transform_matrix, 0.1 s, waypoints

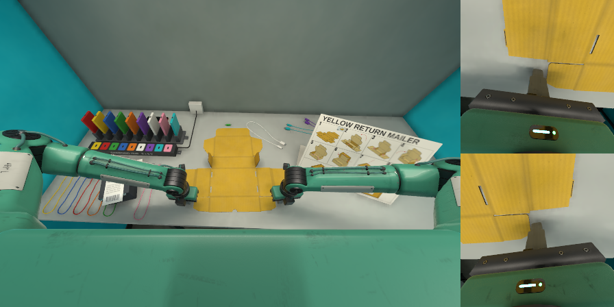R 369 -217 22, -1 1 -100, 12 -99 -1, 0. L 367 185 18, 0 -1 -100, -10 -100 1, 0. Base. Head 0 55. Camera 127 0 734, 57 0 -82, 0 -100 0
right matrix: 0.993 0.119 -0.010 0.369 0.119 -0.993 0.007 -0.217 -0.009 -0.008 -1.000 0.022; gripper: 0.000
left matrix: 0.995 -0.097 0.002 0.367 -0.097 -0.995 -0.006 0.185 0.002 0.006 -1.000 0.018; gripper: 0.000
base: 0.000 0.000 0.000
head: 0.001 0.962

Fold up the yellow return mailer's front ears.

right matrix: 0.993 0.119 -0.010 0.369 0.119 -0.993 0.008 -0.215 -0.009 -0.009 -1.000 0.018
left matrix: 0.995 -0.098 0.002 0.364 -0.098 -0.995 -0.007 0.180 0.002 0.007 -1.000 0.016
base: 0.001 0.000 0.000
head: 0.002 0.958
